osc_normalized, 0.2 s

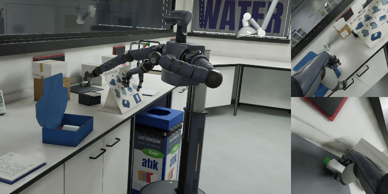R 438 -888 40, 11 -36 -93, 27 -89 38, 21, tips 16 27 124, 21 63 126, 4 63 125, -13 61 122, -28 59 109. L 470 233 252, 10 -15 -98, -56 81 -18, 54, tips 15 -12 124, 21 -81 126, 4 -82 126, -12 -82 122, -28 -84 109. Base. Camera 1158 1859 622, -42 -88 -23, -91 41 6

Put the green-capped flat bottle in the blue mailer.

[0.000, 0.000, 0.000, 0.000, 0.000, 0.000, 0.87, 0.000, 0.000, 0.000, 0.002, -0.008, -0.001, 0.000, -0.014, 0.000, -0.001, -0.006, -0.006, 0.000, 0.000, 0.000, 0.000, 0.000, 0.000, 0.000, 0.000, 0.000, -0.13, 0.000, 0.000, 0.000, 0.000, 0.000, 0.000, 0.000, 0.000, 0.000, 0.000, 0.000, 0.000, 0.000, 0.000, 0.000, 0.000, 0.000, 0.000]
